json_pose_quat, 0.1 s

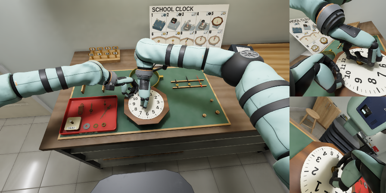R 436 -40 69, -1 0 -100, -98 21 1, 6, tips 15 25 90, 15 51 91, 6 37 61. L 483 5 64, -34 -36 -87, -71 70 -1, 0, tips 14 -31 90, 16 -48 92, 5 -37 62. Base. Head -5 46. Camera 149 -6 519, 58 -6 -81, -8 -100 1
{"right": {"position": [0.436, -0.040, 0.069], "rotation": [0.005, 0.629, -0.778, -0.003], "gripper": 0.006, "thumb": [0.015, 0.025, 0.090], "index": [0.015, 0.051, 0.091], "middle": [0.006, 0.037, 0.061]}, "left": {"position": [0.483, 0.005, 0.064], "rotation": [0.234, 0.370, -0.893, 0.104], "gripper": 0.000, "thumb": [0.014, -0.031, 0.090], "index": [0.016, -0.048, 0.092], "middle": [0.005, -0.037, 0.062]}, "base": [0.000, 0.000, 0.000], "head": [-0.086, 0.802]}

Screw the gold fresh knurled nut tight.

{"right": {"position": [0.437, -0.039, 0.069], "rotation": [0.001, 0.523, -0.852, -0.001], "gripper": 0.000, "thumb": [0.015, 0.032, 0.087], "index": [0.017, 0.045, 0.088], "middle": [0.005, 0.037, 0.058]}, "left": {"thumb": [0.014, -0.030, 0.091], "index": [0.015, -0.047, 0.092], "middle": [0.005, -0.037, 0.063]}}
